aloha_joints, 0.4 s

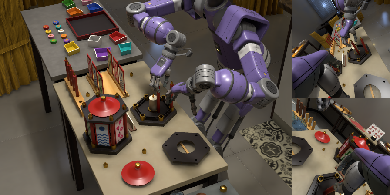R joints 107 10 -92 120 45 -90 89, 394 114 137, 1 0 -100, 94 35 1, 31, tips 15 24 124, 24 70 125, 6 70 126, -10 40 66. L joints 50 67 2 100 103 -99 -49, 415 364 223, 1 0 -100, -36 93 0, 96, tips 15 12 123, 21 -106 124, 4 -106 125, -13 -107 122. Torso joints 447. Base. Camera 1036 1502 1270, -30 -73 -61, -92 39 -2
[0.873, 1.168, 0.040, 1.737, 1.804, -1.724, -0.849, 1.00, 0.015, 0.012, 0.123, 0.021, -0.106, 0.124, 0.004, -0.106, 0.125, -0.013, -0.107, 0.122, 1.875, 0.175, -1.612, 2.090, 0.779, -1.569, 1.556, 0.32, 0.015, 0.024, 0.124, 0.024, 0.070, 0.125, 0.006, 0.070, 0.126, -0.010, 0.040, 0.066, 0.447, 0.000, 0.000, 0.000]

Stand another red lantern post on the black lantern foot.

[0.879, 1.170, 0.040, 1.738, 1.806, -1.726, -0.847, 1.00, 0.015, 0.012, 0.123, 0.021, -0.106, 0.124, 0.004, -0.106, 0.125, -0.013, -0.107, 0.122, 1.868, 0.237, -1.643, 2.114, 0.765, -1.523, 1.546, 0.33, 0.015, 0.024, 0.125, 0.024, 0.070, 0.126, 0.006, 0.070, 0.126, -0.010, 0.040, 0.065, 0.446, 0.000, 0.000, 0.000]
